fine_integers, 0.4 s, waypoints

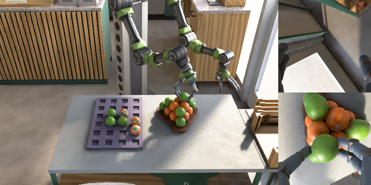R 718 -264 901, 7 -15 -99, -91 -42 0, 45, tips 0 -31 145, 12 31 147, -12 30 146. L 687 222 704, 57 0 -82, -82 0 -57, 126, tips 0 75 145, 12 -74 147, -12 -74 147. Camera 1500 -1181 1781, -64 50 -59, 62 79 -1
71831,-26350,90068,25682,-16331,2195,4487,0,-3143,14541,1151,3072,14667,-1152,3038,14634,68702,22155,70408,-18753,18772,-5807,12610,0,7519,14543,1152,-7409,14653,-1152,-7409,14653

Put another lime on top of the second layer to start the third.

71435,-26648,92775,25562,-16566,2035,5338,0,-3604,14560,1151,3600,14638,-1152,3559,14606,68702,22163,70406,-18747,18771,-5798,12610,0,7519,14543,1152,-7410,14652,-1152,-7410,14652
